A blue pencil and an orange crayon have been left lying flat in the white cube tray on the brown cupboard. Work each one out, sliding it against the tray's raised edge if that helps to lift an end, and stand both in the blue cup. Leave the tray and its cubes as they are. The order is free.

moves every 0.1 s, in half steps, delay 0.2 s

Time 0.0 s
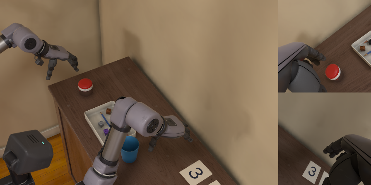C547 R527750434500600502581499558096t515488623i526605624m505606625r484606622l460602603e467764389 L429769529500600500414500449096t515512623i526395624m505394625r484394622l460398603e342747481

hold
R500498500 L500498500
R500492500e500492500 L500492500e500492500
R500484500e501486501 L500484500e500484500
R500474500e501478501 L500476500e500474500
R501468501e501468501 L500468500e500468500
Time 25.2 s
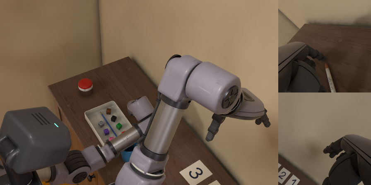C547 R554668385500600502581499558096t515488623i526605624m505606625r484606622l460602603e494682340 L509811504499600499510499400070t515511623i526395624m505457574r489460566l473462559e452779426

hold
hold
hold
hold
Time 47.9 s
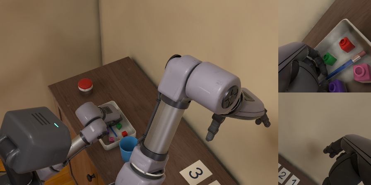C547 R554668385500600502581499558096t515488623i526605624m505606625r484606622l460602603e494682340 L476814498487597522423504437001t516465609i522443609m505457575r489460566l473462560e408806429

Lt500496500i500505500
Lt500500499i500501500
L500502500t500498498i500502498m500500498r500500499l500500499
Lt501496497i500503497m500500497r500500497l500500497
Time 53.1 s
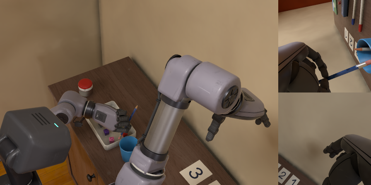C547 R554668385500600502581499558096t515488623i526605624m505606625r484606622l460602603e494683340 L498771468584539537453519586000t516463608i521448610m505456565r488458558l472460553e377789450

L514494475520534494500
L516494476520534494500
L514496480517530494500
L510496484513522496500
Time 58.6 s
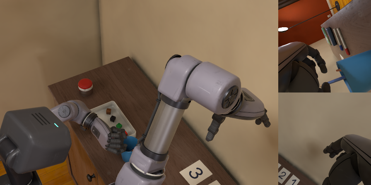C547 R554668385500600502581499558096t515488623i526605624m505606625r484606622l460602603e494683340 L496784458596526509490500600009t516471609i522437610m505457574r489460566l473462560e375788450

L489428514t500511502i501489502
L494418511t500511507i501489507
L500412508t500512511i501489511
L501416507t500511513i501490513
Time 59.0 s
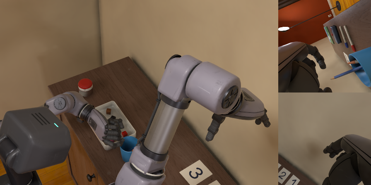C547 R554668385500600502581499558096t515488623i526605624m505606625r484606622l460602603e494683340 L493774460596526509490500600026t516482609i523425610m505457574r489460566l473462560e372780456

L503436506t500509509
L501458504t500509504i501491504
L501480501t500511501i501490501
Lt500510500i501488500
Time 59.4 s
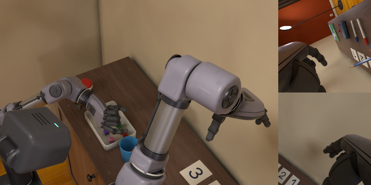C547 R554668385500600502581499558096t515488623i526605624m505606625r484606622l460602603e494683340 L493757462596527509490500600047t515496623i524411625m505457574r489460566l473462560e375773460

L500500500t500509499i501491499
Lt500506499
Lt500504499
hold
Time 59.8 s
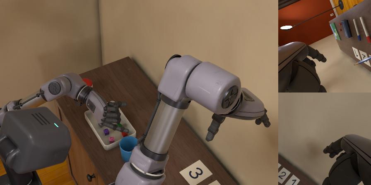C547 R554668385500600502581499558096t515488623i526605624m505606625r484606622l460602603e494683340 L493755462596526509491500600066t515508624i526397625m505457574r489460566l473462560e376772461

hold
hold
hold
hold
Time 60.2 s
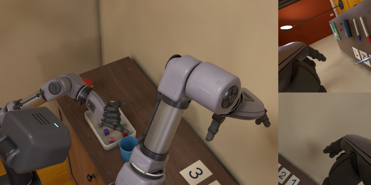C547 R554668385500600502581499558096t515488623i526605624m505606625r484606622l460602603e494682340 L493755462596526509490500600071t515512623i526396625m505457574r489460566l473462560e376772461

hold
hold
hold
hold
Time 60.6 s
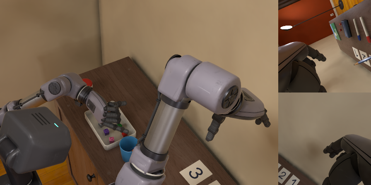C547 R554668385500600502581499558096t515488623i526605624m505606625r484606622l460602603e494683340 L493755462596526509490500600071t515512623i526396625m505457574r489460566l473462560e376772461

done
